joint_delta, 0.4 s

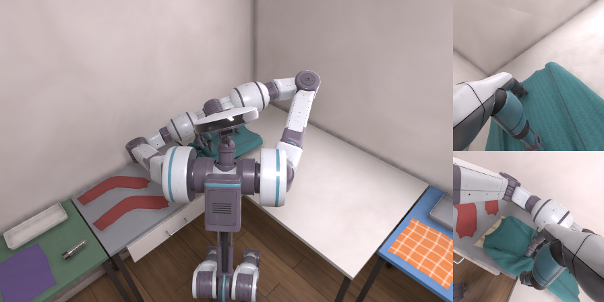R joints 143 20 -86 135 88 -75 71, 391 135 262, -14 -16 -98, 66 72 -21, 40, tips 22 27 153, 30 88 155, 6 88 154. L joints 93 43 -65 112 59 -66 21, 723 54 60, 1 0 -100, -74 67 -1, 119, tips 22 14 152, 30 -126 155, 6 -130 154. Torso joints 370. Base. Camera -788 -133 1292, 74 10 -66, 9 -99 -5

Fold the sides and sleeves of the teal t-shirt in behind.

R499501500499500500498501t500500500i500501500m500499500 L495499498495497505497500t500500500i500496499m501500500
